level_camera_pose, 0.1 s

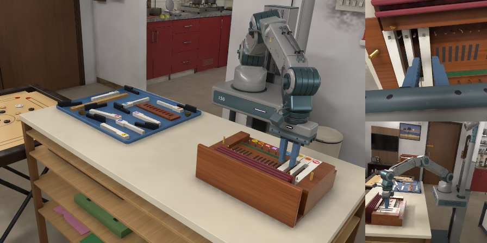R 306 450 814, 1 100 2, -73 0 68, 20. Base. Camera 551, 2 39 92, 100 -4 0
R576613453501600502427500568020 B500500500

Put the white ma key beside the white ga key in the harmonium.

R575606455
